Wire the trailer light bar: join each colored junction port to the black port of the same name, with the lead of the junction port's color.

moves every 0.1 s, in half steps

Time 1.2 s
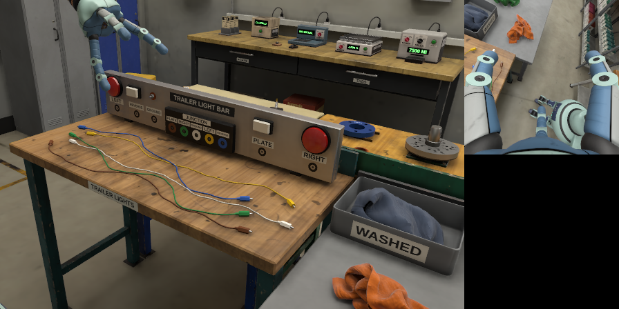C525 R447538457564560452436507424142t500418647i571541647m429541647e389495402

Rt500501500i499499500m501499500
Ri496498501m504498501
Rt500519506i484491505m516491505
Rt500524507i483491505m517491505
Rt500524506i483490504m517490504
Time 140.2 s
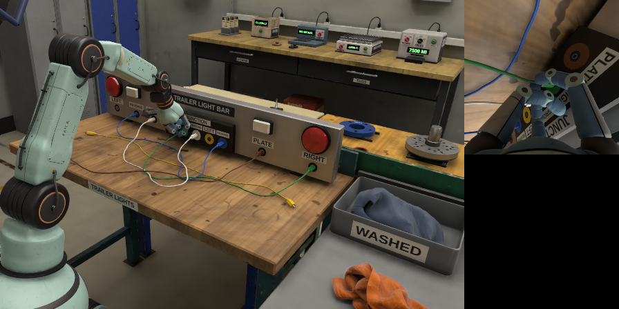C525 R454639606527588539550453573016t500527601i508494636m492494636e401550511

R494502492t500501498
Ri496505500
Rm503503500
Ri496503500m504503500
Rt500500501i509505504m491505504
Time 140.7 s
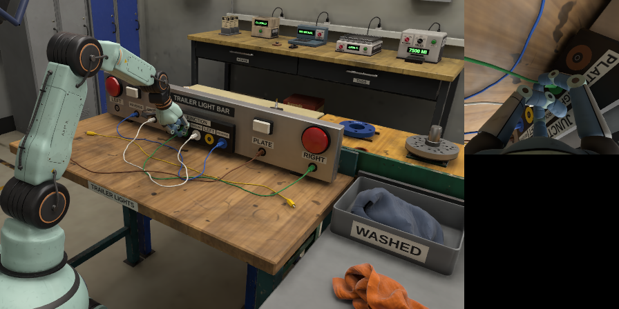C525 R453639605527588539550453573014t500528599i508498638m492498638e401549510

Ri507504499m493504499
Rt500500502
Rt500500502i506505499m493504499
Rt500500502i508505501m491505502
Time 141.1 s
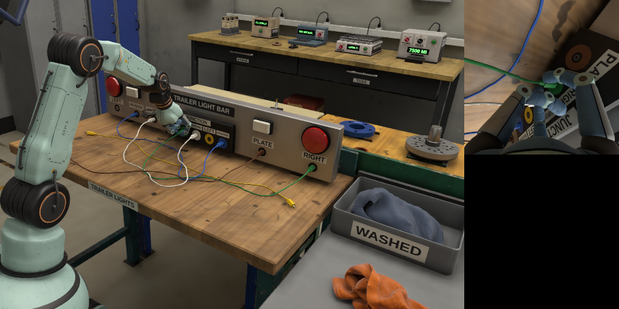C525 R453639606527588539550453572024t500528601i516503637m484503637e401549510

Ri509508506m492507506
Rt500500498i501505504m499505504
Ri497503503m503503503
Ri496502503m503502503
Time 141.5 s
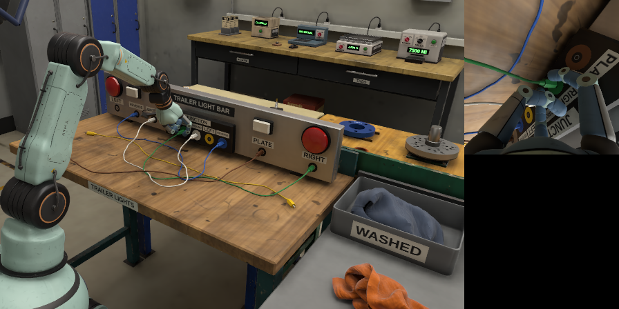C525 R453639605527588539550453572031t500528600i519509642m481509642e401549510

hold
Ri500502503m500502503
Rt500500501i502502503m499502502
Rm499501502
R497498499t500500502
R490484487t500500502
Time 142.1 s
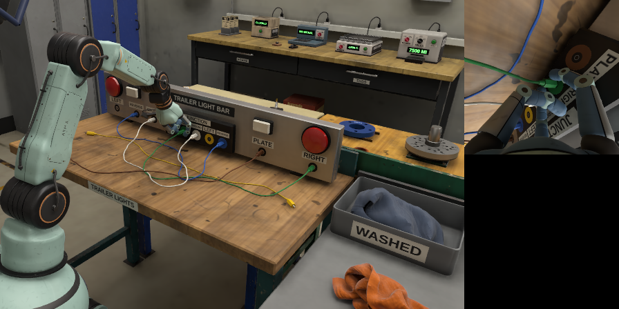C525 R453639605527588539550453572034t500528601i520512646m480511647e401549510

R480468478500496500500
R461464480500482500500
R443470490498466501500
R433484506498452501500
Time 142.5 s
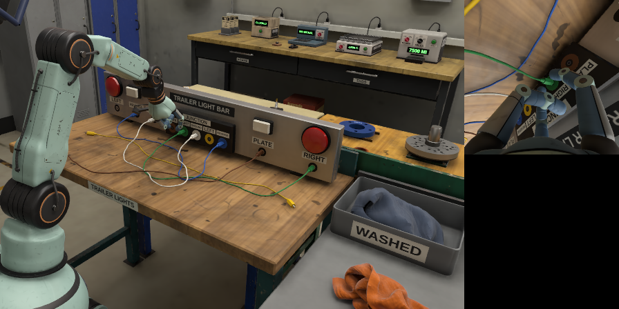C525 R445632602522588542540453579034t500528602i520512647m480511647e397546503

R427494519498442501500
R427500523498438501500
R428500525498436501500
R426500526499436503500
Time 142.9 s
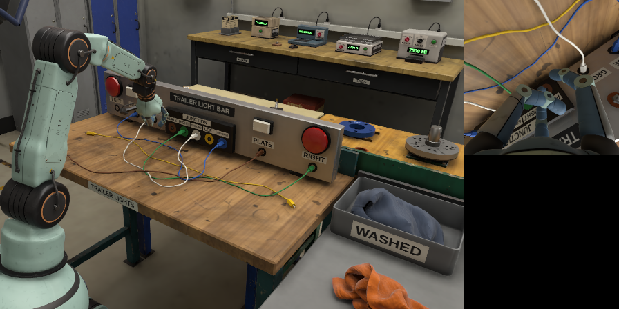C525 R428631606502589546501454589034t500528602i520512647m480511647e396545503

R424500527499436503500
R426500526498438501500
R426500526498438501500
R426500526500436500500
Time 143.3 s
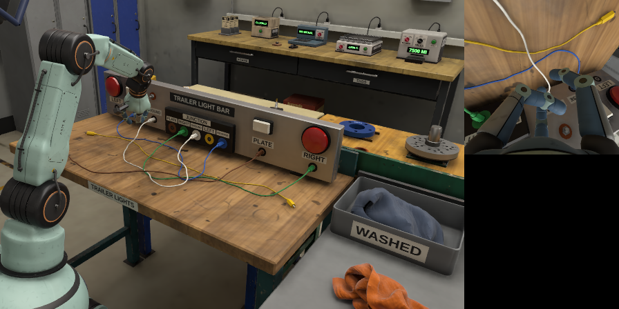C525 R411631612481590540461456581034t500528602i520512647m480511647e397548509

R426500526500436500500
R426502526500438500500
R423502527500436500500
R417506530500438500500
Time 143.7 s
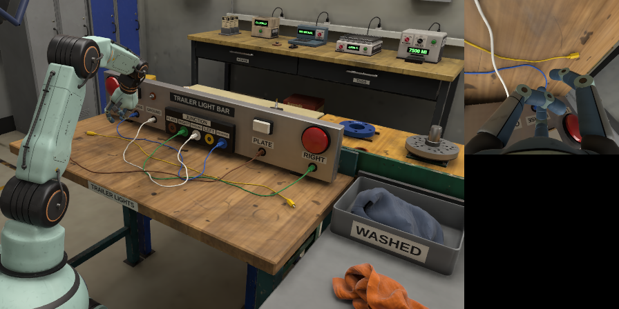C525 R394631617465590526427457553034t500528602i520512647m480511647e397553519

R412510532499440498500
R413516530497450499500
R422522526498464501500
R441520519501476502500
